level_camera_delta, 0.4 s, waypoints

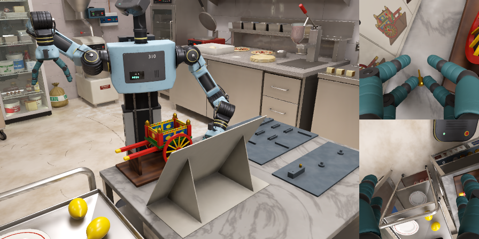R -509 280 1165, 0 100 0, 96 0 28, 112, tips 19 -66 131, 19 66 131, -19 66 131, -19 -66 131. L 102 603 1081, -38 74 -55, -83 -1 56, 22, tips 19 19 131, 19 -19 131, -19 -8 132, -19 14 134. Base. Camera 645, -1 37 93, 100 2 0

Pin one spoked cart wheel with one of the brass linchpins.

R500500500500500500500 L499496496532485482501i500500500m500506497r500494498 B500500500
